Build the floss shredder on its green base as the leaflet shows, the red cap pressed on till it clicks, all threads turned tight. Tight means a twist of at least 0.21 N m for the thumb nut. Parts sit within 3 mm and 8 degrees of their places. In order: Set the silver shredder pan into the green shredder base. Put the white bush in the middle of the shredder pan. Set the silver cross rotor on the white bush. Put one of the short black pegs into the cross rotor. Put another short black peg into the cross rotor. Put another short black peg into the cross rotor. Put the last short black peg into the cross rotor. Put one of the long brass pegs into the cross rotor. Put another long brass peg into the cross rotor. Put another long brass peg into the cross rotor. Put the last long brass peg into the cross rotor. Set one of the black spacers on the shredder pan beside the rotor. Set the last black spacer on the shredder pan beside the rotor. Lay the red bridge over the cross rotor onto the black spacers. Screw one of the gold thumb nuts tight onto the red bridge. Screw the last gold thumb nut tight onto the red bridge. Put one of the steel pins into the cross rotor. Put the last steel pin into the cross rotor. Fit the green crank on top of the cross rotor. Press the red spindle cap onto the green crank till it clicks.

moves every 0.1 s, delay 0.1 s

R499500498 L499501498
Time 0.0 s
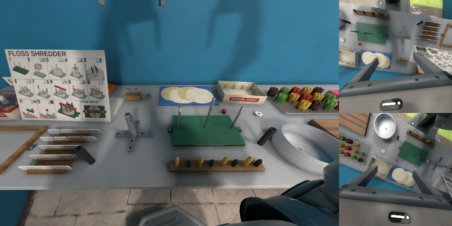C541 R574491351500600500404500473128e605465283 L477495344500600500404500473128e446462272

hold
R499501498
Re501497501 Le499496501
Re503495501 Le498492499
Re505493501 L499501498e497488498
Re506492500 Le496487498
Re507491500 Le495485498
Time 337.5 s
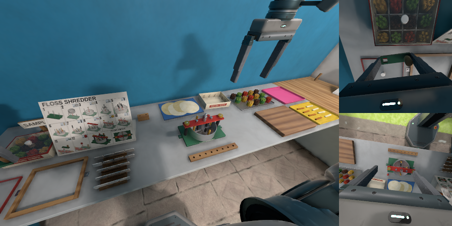C541 R574546351500600500404500473128e628484285 L309626306500600500592500540104e332546225

B500481500
B500471500
B500461500
B499454500
B499447501
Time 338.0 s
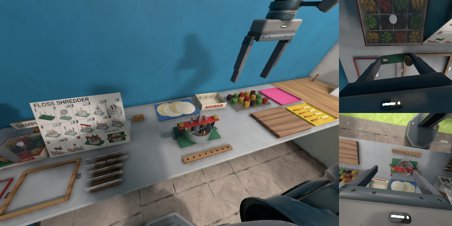C541 R575546351500600500404500473128e630485285 L310627307500600500592500540104e333546226

B500441501
B500437501
B499434500
B499432500
B500432500
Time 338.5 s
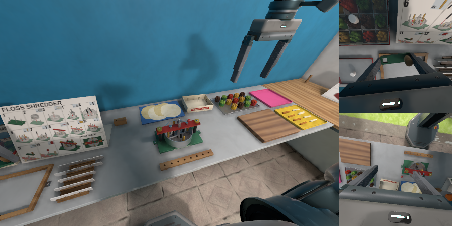C541 R574546351500600500404500473128e629484285 L309626306500600500592500540104e333546225

B500434501
B499436501
B499440501
B500446500
B500453500
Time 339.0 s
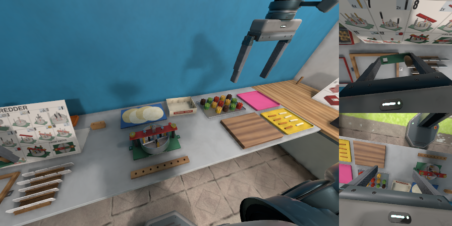C541 R574546351500600500404500473128e628484285 L309626306500600500592500540104e332546225

B500462500
B500471500
B500480500
B499489500
hold
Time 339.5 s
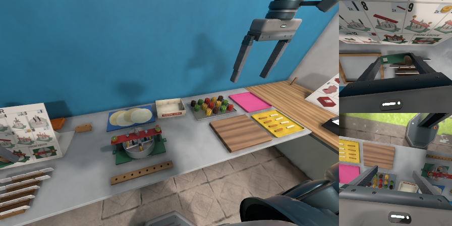C541 R574546351500600500404500473128e628484285 L309626306500600500592500540104e332546225

hold
hold
hold
hold
hold
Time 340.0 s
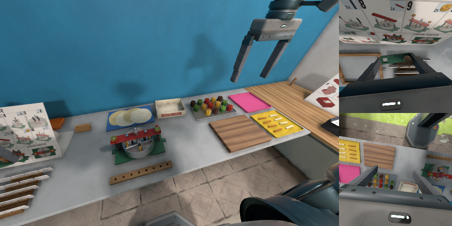C541 R574546351500600500404500473128e629484285 L309626306500600500592500540104e333546225

hold
hold
hold
L507499501
L515497503
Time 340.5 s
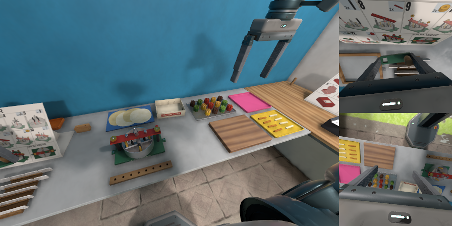C541 R574546351500600500404500473128e628484285 L309626306500600500592500540104e332546225

L529494507
L541492510
L551490513
L557489515
L561489516e502491515
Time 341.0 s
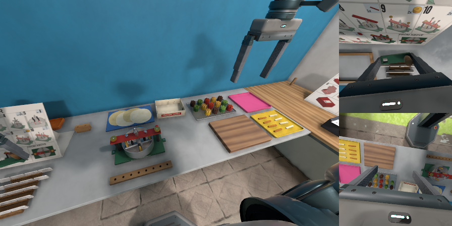C541 R574546351500600500404500473128e628484285 L322624310500600500592500540104e333546225

L562489516e503490519
L562489516e504489523
L562489515e505490526
L562488516e507486530
L562489516
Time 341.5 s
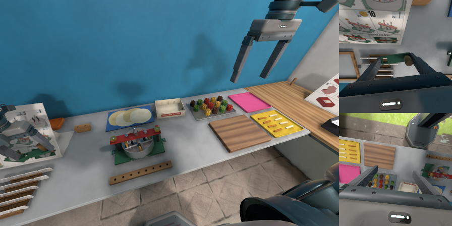C541 R574546351500600500404500473128e628484285 L349619317499600500592500540104e334542234

L561489515
L561489515
L561489515
L561490516e517485542
L562490516e520483544
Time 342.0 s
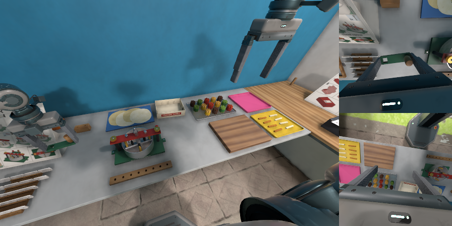C541 R574546351500600500404500473128e628484285 L377614324499600500592500540104e338536249

L562489516e523483545
L561488515e526484545
L561489515
L561489515
L561489516
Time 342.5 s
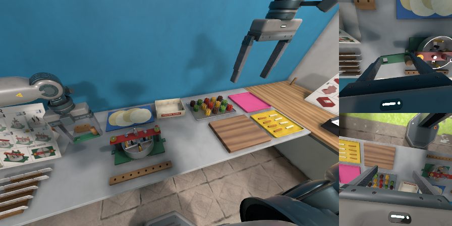C541 R574546350500600500404500473128e628484285 L405609331500600500592500540104e349529269

L561489516
L560489516e540486542
L560489515e542486540
L561489515e545487539
L560490515e546490537
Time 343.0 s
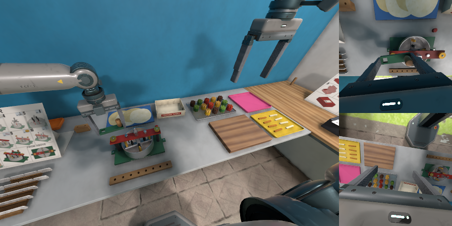C541 R574546350500600500404500473128e628484284 L432604339500600500592500540104e366523288

L559490514e547491534
L552491513
L542492510
L528495507
L517497503
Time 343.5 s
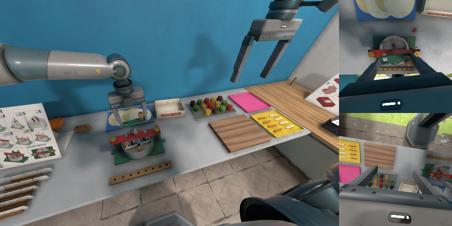C541 R574546350500600500404500473128e628484284 L457599345499600500592501540104e385519302

L507499501
hold
hold
hold
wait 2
L497500498
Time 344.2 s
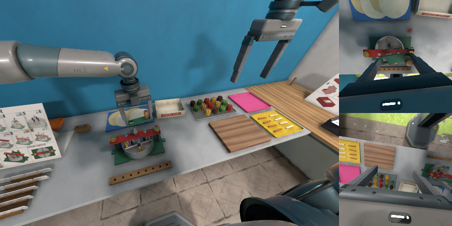C541 R574546350500600500404500473128e628484284 L462599347500600500592500540104e389519304

hold
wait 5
L499501498
hold
hold
L502505498
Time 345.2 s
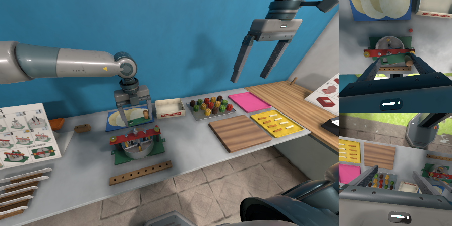C541 R574546350500600500404500473128e628484284 L461599346500600500592500540104e388519304

L504510497
L504517496
L502520497
L500519498
L500515499499500500500
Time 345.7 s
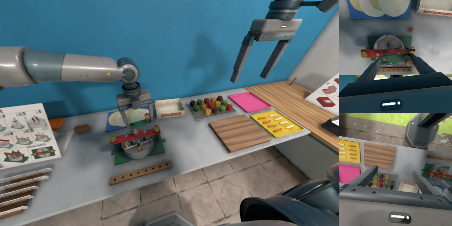C541 R574546350500600500404500473128e628484284 L463604346500600500592500540104e389521306

L500511499497500501500
L500509500494500503500
L500508500492500504500
L500507501491500504500
L500505500
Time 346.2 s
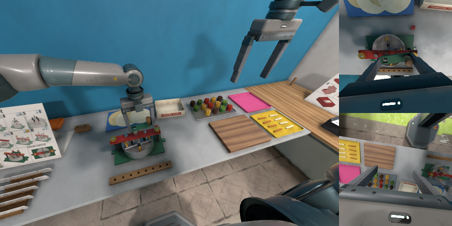C541 R574546350500600500404500473128e628484284 L463609346497600494592505539104e393525309

L499504499
L499503498
L499503498
hold
L499502498
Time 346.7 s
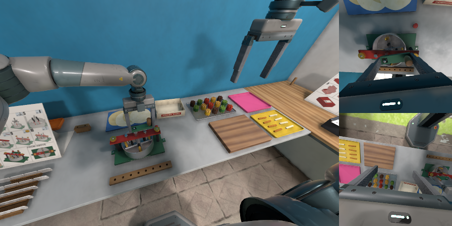C541 R574546350500600500404500473128e628484284 L463611346495599488592509539104e395527310

L499502497
L498502496
L498502496500499499500
L498502496500498499500
L498502495502500498500
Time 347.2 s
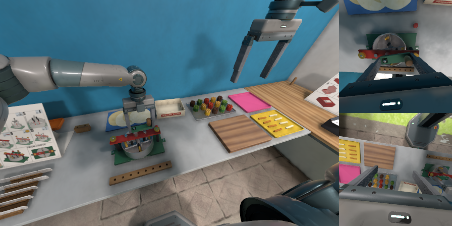C541 R574546350500600500404500473128e628484284 L463611346495599488592509539104e395527310

L498501495505503498500
L498499497507502497500
L498499498507498497500
L498500499506498498500
L499501500504499499500
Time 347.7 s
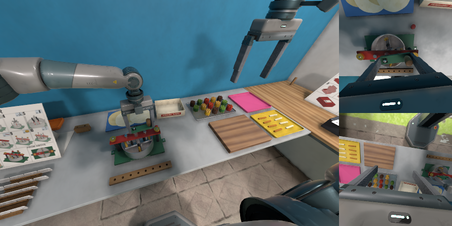C541 R574546350500600500404500473128e628484284 L463611345499600496592502539104e390526308

hold
L499501499
hold
hold
L499501498500502500500
L499502497500505500500
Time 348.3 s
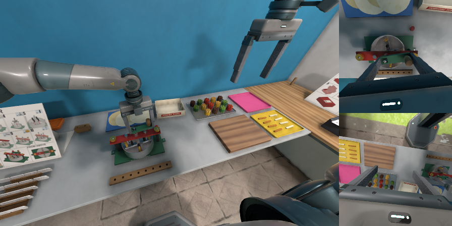C541 R574546350500600500404500473128e628484284 L463612346500600500592500539104e389526307

L500503496500508500500e501499500
L500504495500510500500
L499503496500508500500
L499503496500506500500
L499502496500506500500
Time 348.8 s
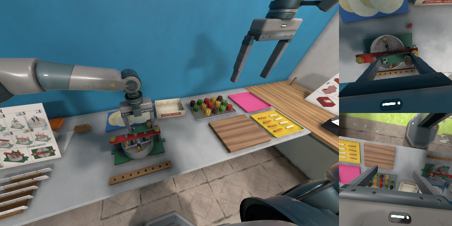C541 R574546350500600500404500473128e628484284 L463612345500600500596500528104e389526307

L499502496500507500500
hold
hold
L498502499500498501500
L498502500500495502500
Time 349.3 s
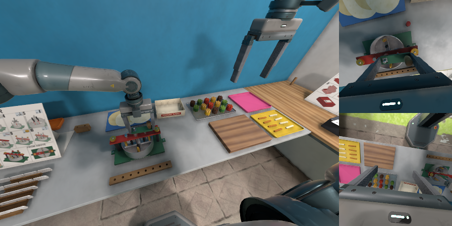C541 R574546350500600500404500473128e628484284 L463613344500600500598500522104e389526307

L498503500499495505500
L498503499498497508500
hold
hold
hold
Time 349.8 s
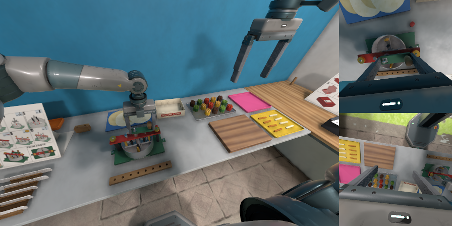C541 R574546350500600500404500473128e628484284 L463614344492600497596508527104e394525309

hold
L498501499500500500512
hold
hold
hold
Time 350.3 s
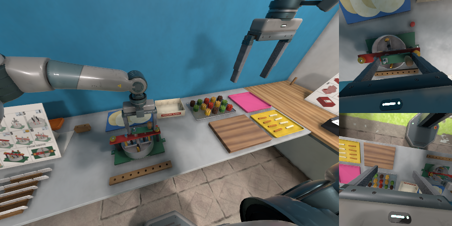C541 R574546350500600500404500473128e628484284 L463614345492600498596508527116e394525309

L500497498
L501490498500500499500
L501479499501500498500
L500466499502500496500
L500460500502500495500
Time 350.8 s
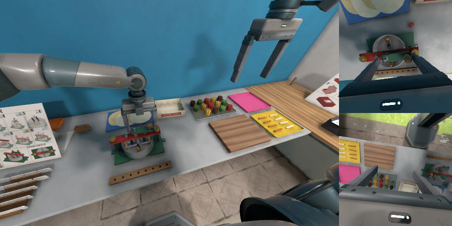C541 R574546350500600500404500473128e628484284 L463609344494600498596507527116e394524309

L501460501501500495500
L504470507501500496500
L507482515
L510497525500500499460
L513509534500500499460
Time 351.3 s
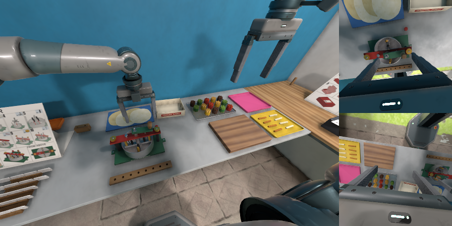C541 R574546351500600500404500473128e628484285 L465595348500600500596500527116e392518306

L515523538500500500460
L514536538501500500460
L514546536501500500464
L513551535
L512551532
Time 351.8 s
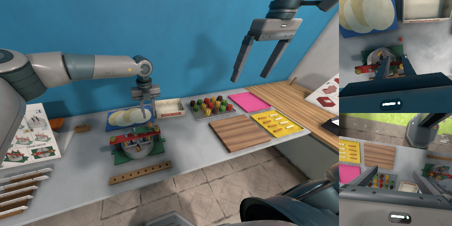C541 R574546350500600500404500473128e628484284 L472608365500600499596500527040e403527314

L511548530e530532515
L509540525
L506531517
L503520509
L501510503
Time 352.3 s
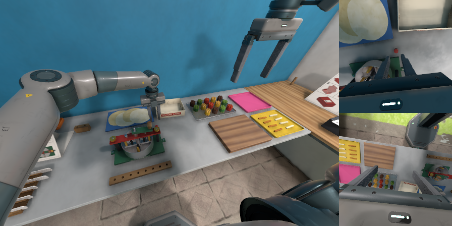C541 R574546350500600500404500473128e628484284 L476626377500600499596500527040e415541320

hold
hold
hold
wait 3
L499508499
L499517500
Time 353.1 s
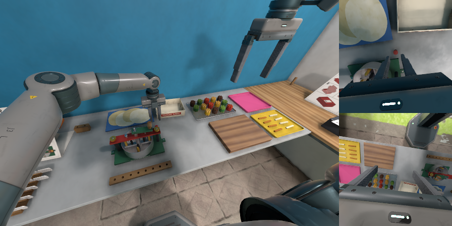C541 R574546350500600500404500473128e628484284 L477628378500600500596500527040e416543320

L500530500
L500538501
L500538499
L499531499
L499521499
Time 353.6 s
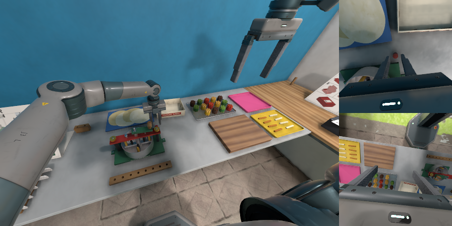C541 R574546350500600500404500473128e628484284 L477640378500600500596500527040e418550321

L500514499
L500507499
hold
hold
L498500499500500500460
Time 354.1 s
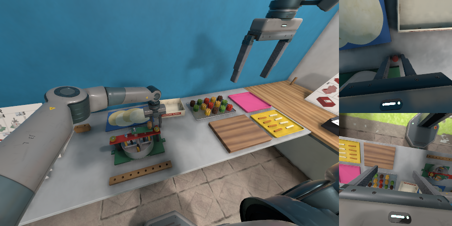C541 R574546350500600500404500473128e628484284 L477646378500600500596500527040e418554321

hold
L499500499
hold
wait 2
L499493499
L499484499
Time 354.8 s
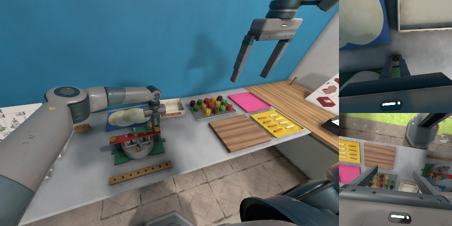C541 R574546350500600500404500473128e628484284 L477646378500600500596500527021e418554321

L499469499
L500457498
L498449495
L495447491
L489450481
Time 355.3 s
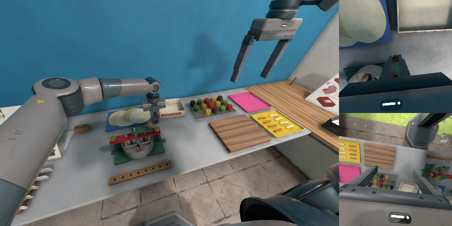C541 R574546350500600500404500473128e628484284 L476632378500600500596500527021e416545320

L482454471
L477457463
L475457459e462464479
L473458457
L473461455
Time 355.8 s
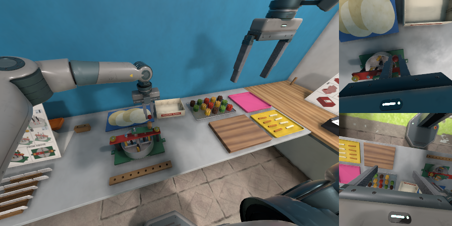C541 R574546350500600500404500473128e628484284 L469611366500600501596500527021e402530314

L472470453
L472479453
L475489460
L480496469
L488500481
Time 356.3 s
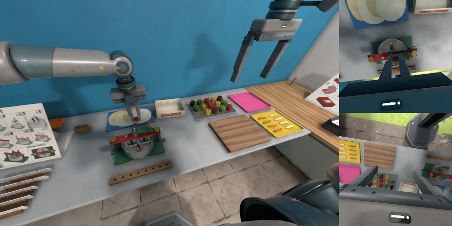C541 R574546350500600500404500473128e628484285 L457597347500600501596500527021e385519302

hold
L499501497
hold
hold
hold
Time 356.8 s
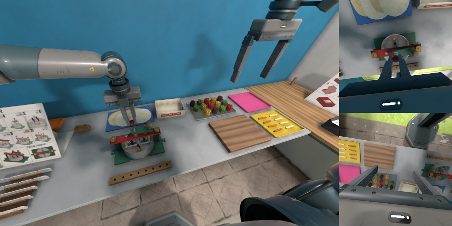C541 R574546350500600500404500473128e628484284 L454597342500600500596500527021e381518300

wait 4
L500505499
L500510499
L500513499
L500512499
L500511498
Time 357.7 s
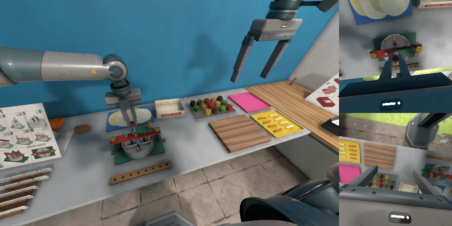C541 R574546350500600500404500473128e628484284 L454601342500600500596500527021e382521301

L499510498
L499510498
L499510499
L499510499
L500508499
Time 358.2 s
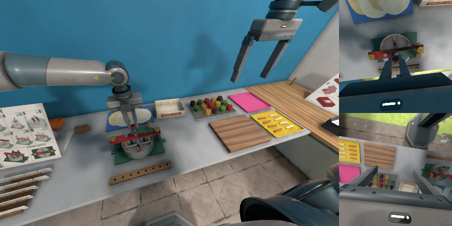C541 R574546350500600500404500473128e628484284 L454605342500600500596500527021e381523301

L499505499
hold
L499501499
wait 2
L499503499
L499506499
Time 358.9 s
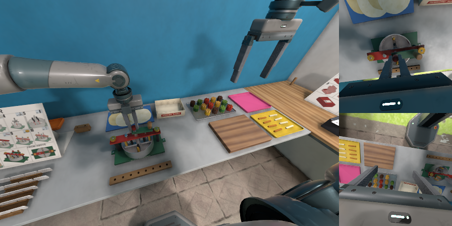C541 R574546350500600500404500473128e628484285 L454607342500600500596500527021e381524302

L499508499
L499508499
L499509499
L499511499
L499512499
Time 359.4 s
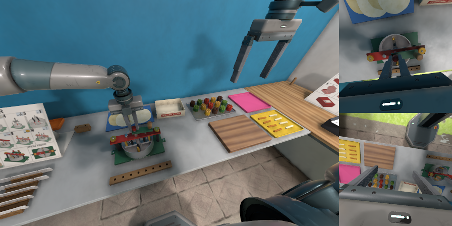C541 R574546351500600500404500473128e628484285 L454608343500600500596500527021e381525302

L499513499
L499514499
hold
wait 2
L499508499
L499504499
